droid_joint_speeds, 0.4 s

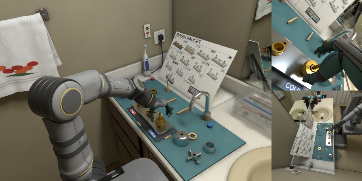R joints 100 -5 43 127 -39 31 69, 230 -352 83, 1 -1 -100, -9 -100 1, 60, tips 13 3 104, 20 75 105, 6 76 105. Torso joints 450. Base. Camera -302 -14 630, 77 -35 -54, -47 -87 -11

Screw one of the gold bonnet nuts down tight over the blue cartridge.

[-0.02, -0.05, -0.04, 0.02, 0.10, 0.00, -0.13, 0.25, 0.000, 0.000, 0.000, 0.000, 0.000, 0.000, 0.000, 0.000, 0.000, 0.000, 0.000, 0.000, 0.000]
